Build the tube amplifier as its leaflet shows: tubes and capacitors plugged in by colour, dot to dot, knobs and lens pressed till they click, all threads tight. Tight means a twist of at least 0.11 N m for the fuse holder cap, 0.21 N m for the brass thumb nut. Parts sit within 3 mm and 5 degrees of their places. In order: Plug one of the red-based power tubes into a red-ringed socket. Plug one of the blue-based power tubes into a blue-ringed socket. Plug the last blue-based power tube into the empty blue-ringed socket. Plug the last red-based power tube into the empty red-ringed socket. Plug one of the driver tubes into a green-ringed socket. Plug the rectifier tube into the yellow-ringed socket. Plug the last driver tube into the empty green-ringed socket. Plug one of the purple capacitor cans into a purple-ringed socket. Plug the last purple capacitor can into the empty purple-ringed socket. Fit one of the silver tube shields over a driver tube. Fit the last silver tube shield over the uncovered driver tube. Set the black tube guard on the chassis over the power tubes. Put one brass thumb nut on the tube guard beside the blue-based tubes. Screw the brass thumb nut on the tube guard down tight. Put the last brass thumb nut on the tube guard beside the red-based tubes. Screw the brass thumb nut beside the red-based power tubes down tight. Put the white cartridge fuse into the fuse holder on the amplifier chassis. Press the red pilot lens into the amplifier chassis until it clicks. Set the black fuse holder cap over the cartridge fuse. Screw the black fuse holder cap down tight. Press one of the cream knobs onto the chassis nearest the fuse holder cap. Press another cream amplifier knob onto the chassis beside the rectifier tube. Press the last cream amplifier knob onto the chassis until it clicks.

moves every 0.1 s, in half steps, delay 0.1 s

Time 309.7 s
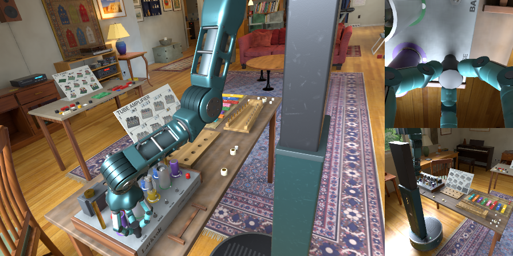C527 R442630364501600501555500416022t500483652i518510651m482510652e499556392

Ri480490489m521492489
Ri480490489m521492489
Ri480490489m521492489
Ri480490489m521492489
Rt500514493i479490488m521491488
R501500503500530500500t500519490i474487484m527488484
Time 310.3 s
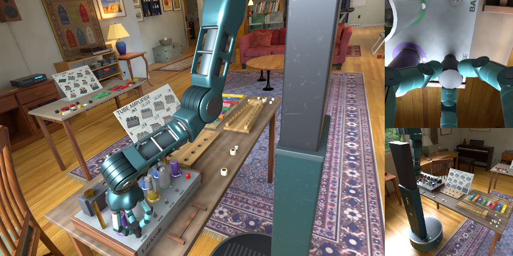C527 R442630364501600501555500416022t500483652i518510651m482510652e499556392

R502500501500572500500i473486483m528488483
R502500501500596500500i473486483m528488482
R503500499500602500500i473486484m528488483
R503500499500602500500i473486484m528488483
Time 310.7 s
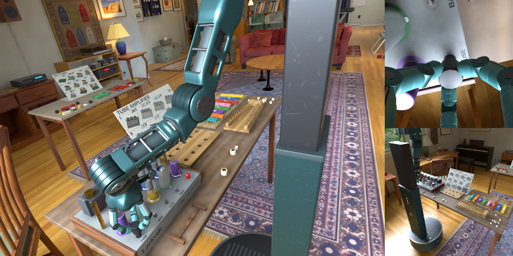C527 R442630364501600500514500401021t500484652i517510651m483510651e492552388

R501500498500600500500i473487484m528488483
R500498500501570498500i474487484m528488483
R500498500501530498500i473487484m528488483
Ri473487483m528488482
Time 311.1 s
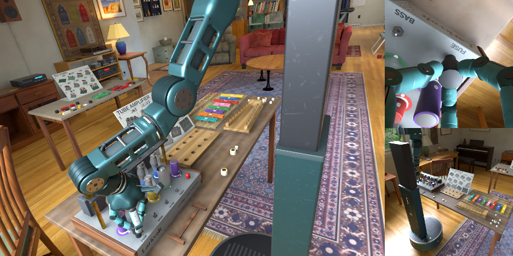C527 R442630364501600500449500414021t500484652i517510651m483510652e482546384

Ri473487483m528488482
Rt500517491i476488486m526489485
Rt500508497i488494495m512495495
R500498500t500499500i500500501m500500501
R500496500t500499500i501500500m499500500
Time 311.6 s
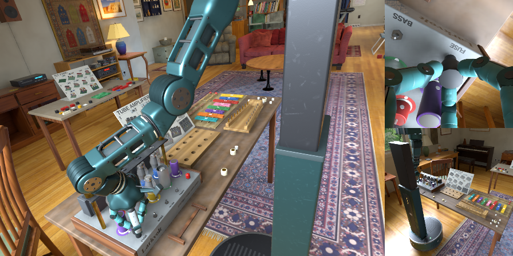C527 R442630364501600500447501415022t500483652i518510652m482510652e481545384

R500496500t500499499i501501499m499501499
R500496500499472502500t500499499i501501499m499501499
R497494501501434503500t500497499i503501499m497501499
R497494501501412503500t500491500i506503500m495503500
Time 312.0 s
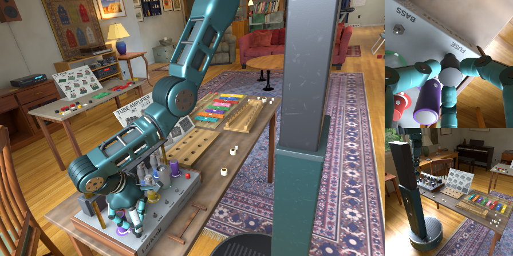C527 R442630364501600500460500408027t500480652i520511652m480512652e483547385

R500496500499406502500t500491501i505503501
R500500500500406500500t500494501i503502501m498501501
R500500500500408500500t500499501i500500501
R504500493500434500500
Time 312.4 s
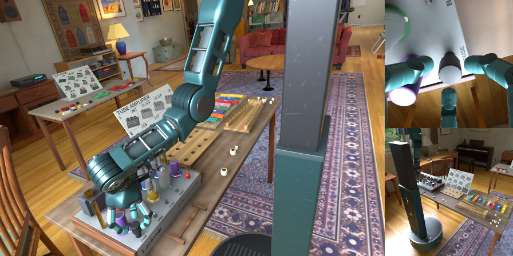C527 R442629364500600500528500404040t500472652i525514652m476514652e493553389

R510500483
R520502482499494502500
R530502492
R536502491
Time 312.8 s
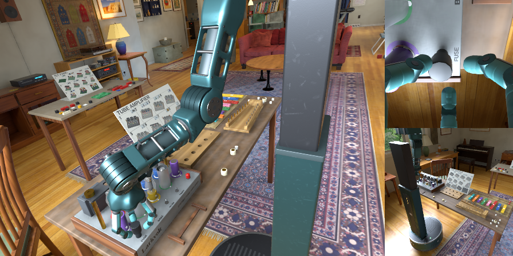C527 R444629362500600500548500412041t500469654i524514653m476514653e499556391

R534502478t500505498
R519500465t500506498
R501500459t500506498
R481500461t500505498
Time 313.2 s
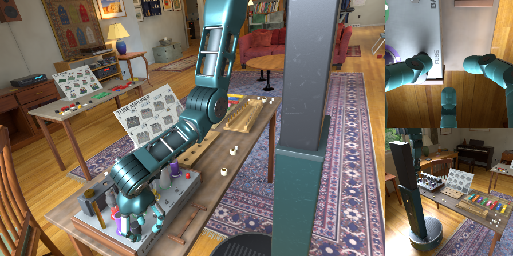C527 R450629358500600500548500412039t500472652i524514653m476514653e502557390

R465500470
R462502489t500499500
R465500507t500498501
R475498522t500497502
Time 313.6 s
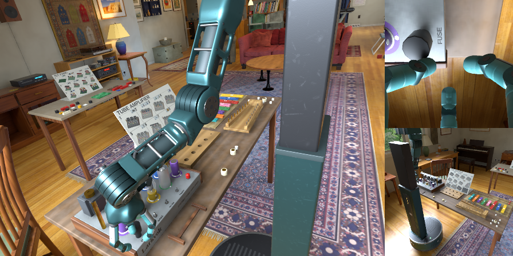C527 R444629353500600500548500412037t500475651i524514653m476514653e496553384

R487498534
R501502538t500495502
R517504538
R534504529t500495501
